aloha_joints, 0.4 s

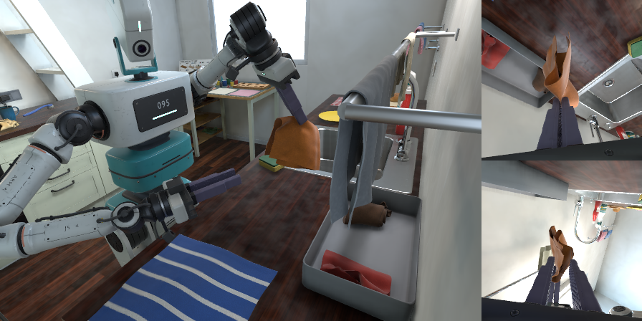R joints 15 62 -38 127 8 10 -132, 452 -78 1099, 54 83 12, -84 54 -1, 27. L joints 124 -1 -103 58 -83 106 103, 560 79 1220, 31 40 -87, -79 61 0, 2. Torso joints 397. Base. Camera 823 -566 1444, -52 73 -44, 83 55 -6
[2.171, -0.013, -1.799, 1.016, -1.457, 1.856, 1.803, 0.02, 0.265, 1.091, -0.667, 2.212, 0.144, 0.178, -2.295, 0.21, 0.397, 0.000, 0.000, 0.000]

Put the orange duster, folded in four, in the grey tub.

[2.169, -0.010, -1.800, 1.020, -1.459, 1.853, 1.803, 0.01, 0.267, 1.092, -0.669, 2.213, 0.145, 0.176, -2.295, 0.21, 0.397, 0.000, 0.000, 0.000]
